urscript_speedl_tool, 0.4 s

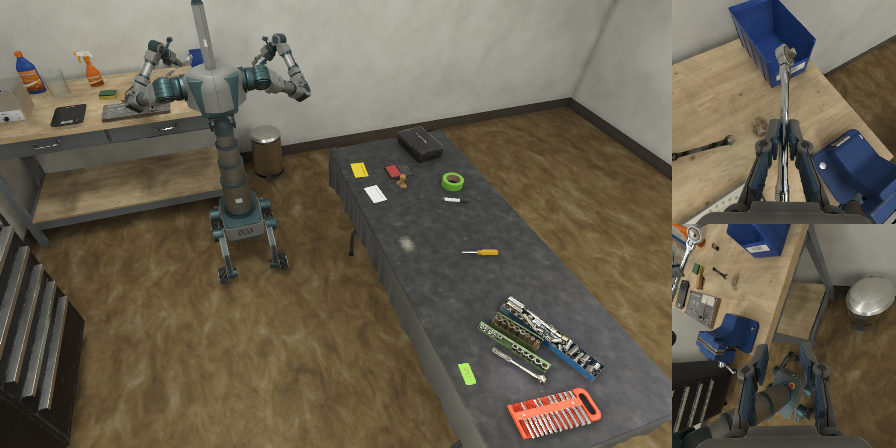R -465 1079 2446, -68 72 14, 65 50 57, 40. L -922 1063 2399, 19 71 68, 96 0 -28, 11. Base. Camera 1427, 1 71 71, 100 -1 0

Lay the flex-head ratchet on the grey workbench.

speedl(in_tool([-0.001, 0.004, -0.002, 0.00, 0.00, 0.00]), a=5) # right
rq_move(148) # right
speedl(in_tool([-0.047, 0.013, 0.065, 0.00, 0.00, 0.00]), a=5) # left
rq_move(255) # left
set_base([-0.001, -0.001, 0.000])
